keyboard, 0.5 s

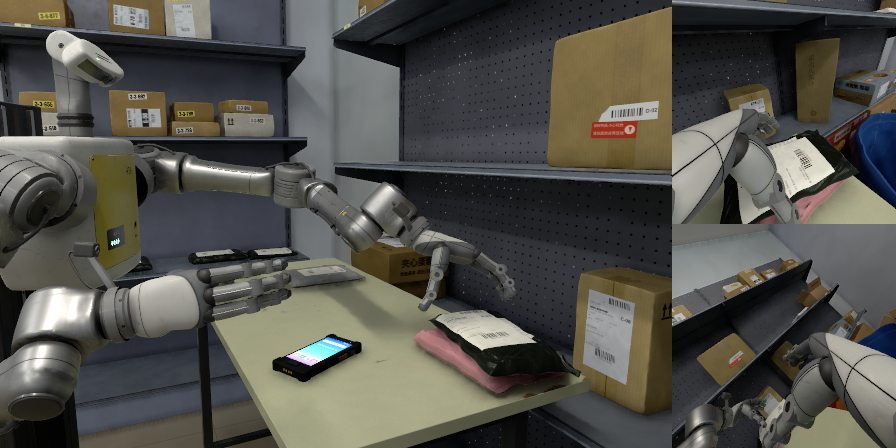R -116 159 610, 69 1 73, 71 -23 -67, 104, tips 9 -10 133, 25 112 135, 7 113 135, -11 113 131. L 230 260 800, 13 86 -49, -99 8 -10, 104, tips 7 27 125, 25 -130 124, 6 -130 124, -11 -129 121. Camera 370, 0 15 99, 100 1 0

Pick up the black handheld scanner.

R> a13 f2 w10 k12 q10 j13 L> a113 f10 s3 i4 e19 thumb 1 -8 4 index 0 12 7 middle 0 12 8 ring 0 11 8
